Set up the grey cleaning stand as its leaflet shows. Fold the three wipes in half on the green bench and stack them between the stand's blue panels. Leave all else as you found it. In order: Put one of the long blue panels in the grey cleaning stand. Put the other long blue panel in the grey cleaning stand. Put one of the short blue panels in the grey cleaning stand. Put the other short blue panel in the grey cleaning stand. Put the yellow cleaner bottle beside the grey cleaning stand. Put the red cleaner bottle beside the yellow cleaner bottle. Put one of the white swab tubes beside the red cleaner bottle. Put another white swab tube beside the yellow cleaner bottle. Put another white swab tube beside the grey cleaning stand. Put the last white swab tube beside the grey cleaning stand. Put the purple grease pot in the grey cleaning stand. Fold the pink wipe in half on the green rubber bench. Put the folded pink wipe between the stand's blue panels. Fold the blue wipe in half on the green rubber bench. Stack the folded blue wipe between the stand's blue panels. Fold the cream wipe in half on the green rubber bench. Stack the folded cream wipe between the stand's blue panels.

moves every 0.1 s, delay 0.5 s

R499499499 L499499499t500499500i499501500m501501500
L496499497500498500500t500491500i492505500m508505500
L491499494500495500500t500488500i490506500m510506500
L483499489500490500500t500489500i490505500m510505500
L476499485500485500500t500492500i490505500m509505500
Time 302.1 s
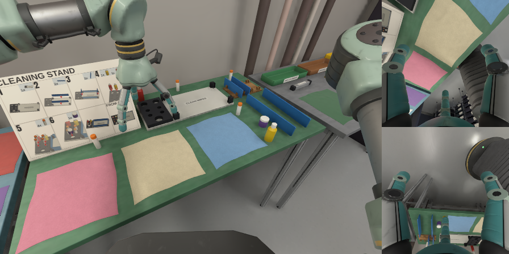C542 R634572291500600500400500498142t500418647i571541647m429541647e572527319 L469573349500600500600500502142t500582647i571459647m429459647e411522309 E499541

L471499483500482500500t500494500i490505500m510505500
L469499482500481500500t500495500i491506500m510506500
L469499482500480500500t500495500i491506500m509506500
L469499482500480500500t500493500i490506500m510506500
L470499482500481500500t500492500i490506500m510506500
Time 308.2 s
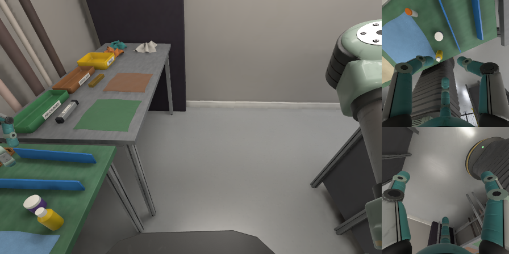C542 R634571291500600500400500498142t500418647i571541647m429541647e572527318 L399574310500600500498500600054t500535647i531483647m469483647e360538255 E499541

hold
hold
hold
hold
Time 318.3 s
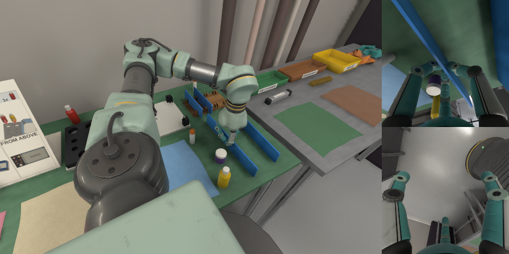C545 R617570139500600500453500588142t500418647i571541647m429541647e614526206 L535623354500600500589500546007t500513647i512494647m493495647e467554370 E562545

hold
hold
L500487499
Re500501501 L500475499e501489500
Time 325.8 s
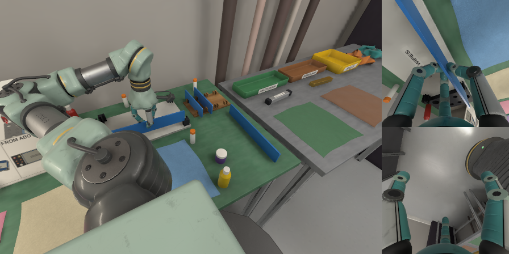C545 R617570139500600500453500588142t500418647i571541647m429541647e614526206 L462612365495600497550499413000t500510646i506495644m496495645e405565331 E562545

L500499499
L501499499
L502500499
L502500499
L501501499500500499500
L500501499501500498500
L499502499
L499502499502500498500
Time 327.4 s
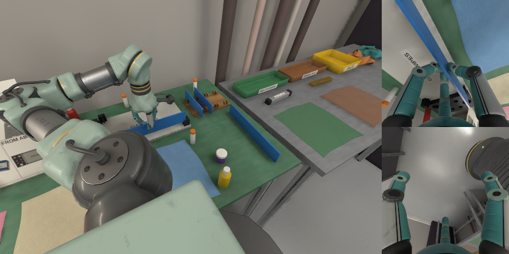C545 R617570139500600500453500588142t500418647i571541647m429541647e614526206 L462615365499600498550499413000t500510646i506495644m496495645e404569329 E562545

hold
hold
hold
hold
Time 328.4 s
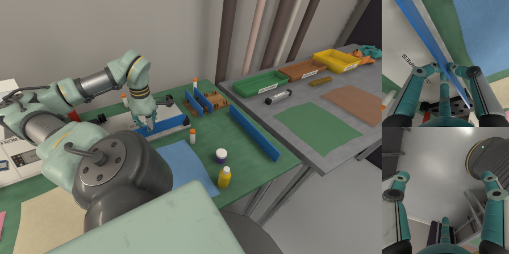C545 R617570139500600500453500588142t500418647i571541647m429541647e614526206 L462617365500600499550499413000t500510646i506495644m496495645e404570328 E562545

L500503499
L500503498
hold
L499501499
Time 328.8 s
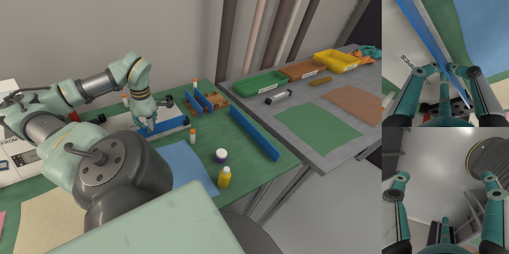C545 R617570139500600500453500588142t500418647i571541647m429541647e614526206 L462619365500600499550499413000t500510645i506495644m496495645e404570328 E562545

hold
hold
hold
hold
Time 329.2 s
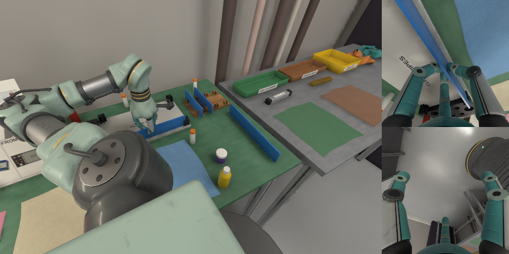C545 R617570139500600500453500588142t500418647i571541647m429541647e614526207 L462620365500600499550499413000t500510645i506495644m496495645e404571328 E562545

L499502499
L500503499
L500504499
L499505499
L499506499
L499507499
L499508499
hold
L499508499
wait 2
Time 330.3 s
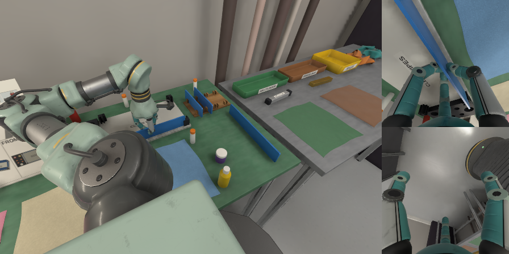C545 R617570139500600500453500588142t500418647i571541647m429541647e614526207 L462620366500600500550500413000t500509645i506495644m496494645e404571328 E562545

hold
hold
L499507500
L499505500
L499503499e500505499
L499501499
L499499499
L499497499
L499496499
L499495499
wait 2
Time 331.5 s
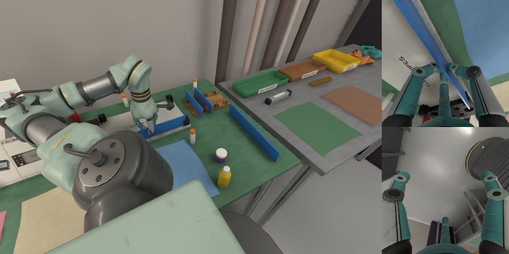C545 R617570139500600500453500588142t500418647i571541647m429541647e614526207 L462620365500600499550499413000t500509645i506495644m496494645e404572328 E562545

L500498499
hold
hold
hold
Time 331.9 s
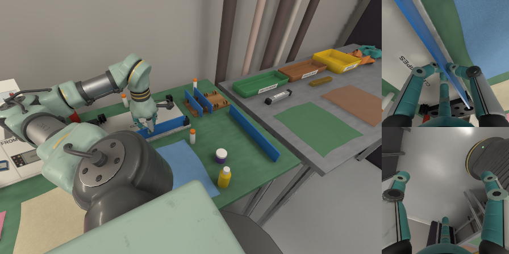C545 R617570139500600500453500588142t500418647i571541647m429541647e614526206 L462620365500600499550499413000t500509645i506495644m496494645e404571327 E562545

L499499499
L499500498
L499502498
L500503499
L500504499
L500504499
L499505499
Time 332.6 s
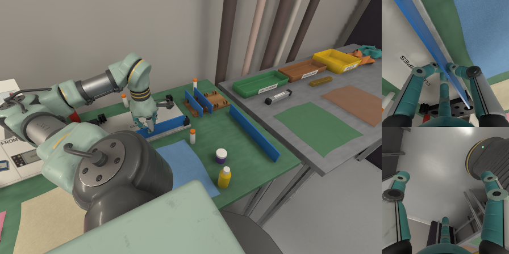C545 R617570139500600500453500588142t500418647i571541647m429541647e614526206 L462620365500600499550499413000t500509645i506495644m496494645e404571328 E562545

L499507499
L499509499
L499510500
L499512500
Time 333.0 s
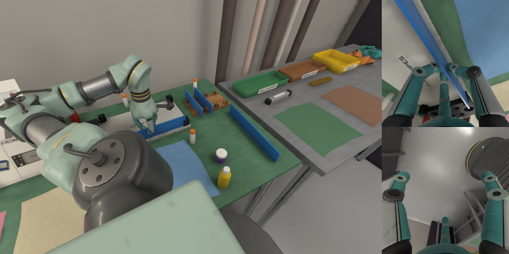C545 R617570139500600500453500588142t500418647i571541647m429541647e614526207 L462620365500600499550499413000t500509645i506495644m496494645e404571328 E562545

L499513500
L499514500
L499514500
Lt500475483
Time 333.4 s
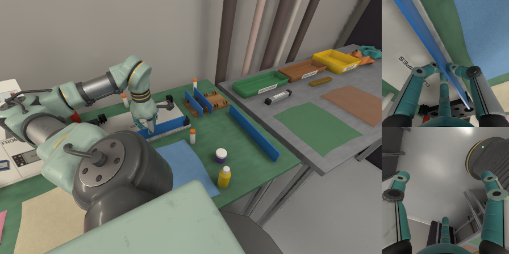C545 R617570139500600500453500588142t500418647i571541647m429541647e614526207 L462621366500600500550500413000t500509645i506494644m496494645e404571328 E562545

hold
hold
hold
L498512500
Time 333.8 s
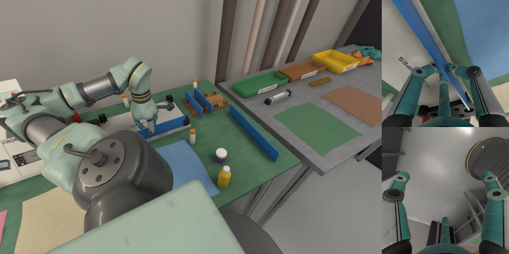C545 R617571139500600500453500588142t500418647i571541647m429541647e614526208 L462621366500600500550500413000t500508644i506494644m497493645e404572329 E562545

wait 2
L498506500t500487492i483511488m517512487e500507498
L498501500t500500499i499500500m501500500e500504499
L499500500t500501500i501499500m499499500e500502500
L499500500t500502500i502499500m498499500
Lt500503500i502499499m498499499
Lt500509501i507497500m491496500
Lt500520501i515493501m482493501
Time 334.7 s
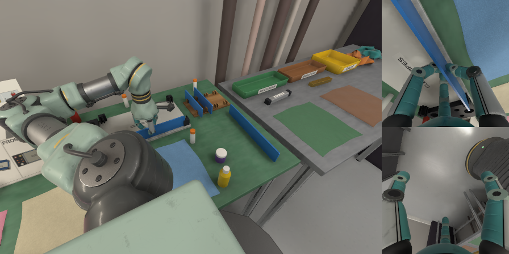C545 R617571139500600500453500588142t500418647i571541647m429541647e614526208 L462621366500600500550500413001t500509644i506494644m496493645e404573328 E562545

Lt500516502i515494502
Lm488496501
hold
Li503499500m497500500
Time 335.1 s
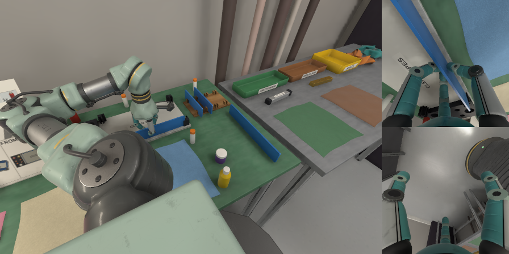C545 R617570139500600500453500588142t500418647i571541647m429541647e614526206 L462622365500600499550499413008t500512644i509492645m493491645e404572327 E562545

L499497499
L499490499m499500500
L499481499
L500470499
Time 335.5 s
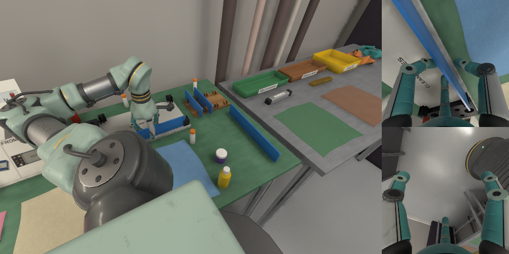C545 R617570139500600500453500589142t500418647i571541647m429541647e614526206 L462622365500600499550499413041t500530646i524486646m476485646e404572327 E562545

L501464499500499500500e501485507
L504466499500496500500
L510471499501492500500
L526478502501487500500e517489526
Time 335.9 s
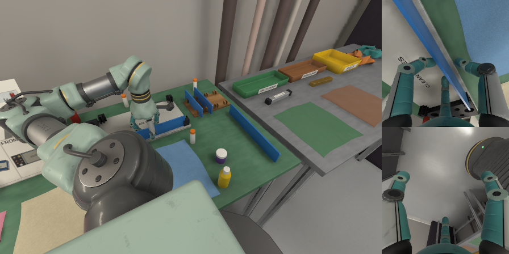C545 R617570139500600500453500588142t500418647i571541647m429541647e614526206 L462619365500600499550499413044t500530647i526485646m474485646e404571328 E562545

L542483503501483500500e529490538
L553488504500481500500e537493545
L555492504500480500500e541495544
L552496503500480500500e540496539
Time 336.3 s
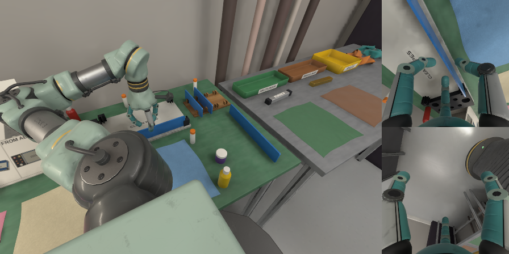C545 R617570139500600500453500588142t500418647i571541647m429541647e614526206 L463609365500600499552499415044t500530647i526485646m474485646e405566331 E562545

L549498502501480500500e541494535
L548499501501480499500
L549499500501480499500
L550499500500480499500
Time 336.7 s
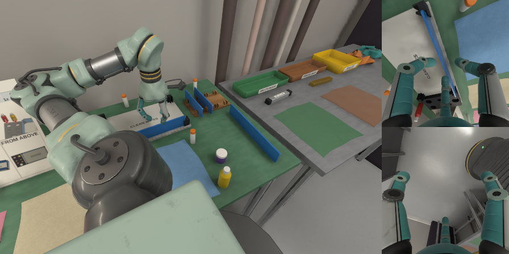C545 R617570139500600500453500588142t500418647i571541647m429541647e614526206 L477603366500600500568500427044t500530647i526485646m474485646e416563345 E562545

L551499500500480500500
L551499500500480500500
L550499499500480499500
L549499499501480499500
